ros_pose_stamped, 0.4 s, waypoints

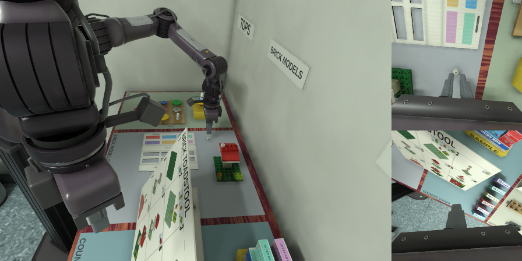R 515 -199 360, 0 -1 -100, 91 -42 0, 0. L 404 456 52, 0 0 -100, -52 85 0, 13. Base. Camera 699 -300 642, -34 73 -59, 89 45 4
right_pose: {position: {x: 0.5155, y: -0.1994, z: 0.3604}, orientation: {x: 0.841, y: 0.541, z: -0.001, w: 0.002}}
right_gripper: {position: 0.0000}
left_pose: {position: {x: 0.4042, y: 0.4557, z: 0.0519}, orientation: {x: 0.271, y: -0.963, z: 0.000, w: 0.001}}
left_gripper: {position: 0.0130}
base: {forward: 0.0000, left: 0.0000, turn_left: 0.000}

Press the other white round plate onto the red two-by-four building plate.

right_pose: {position: {x: 0.5153, y: -0.1996, z: 0.3603}, orientation: {x: 0.841, y: 0.541, z: -0.001, w: 0.002}}
right_gripper: {position: 0.0010}
left_pose: {position: {x: 0.4053, y: 0.4550, z: 0.0492}, orientation: {x: 0.271, y: -0.963, z: -0.001, w: 0.000}}
base: {forward: -0.0002, left: 0.0001, turn_left: 0.000}
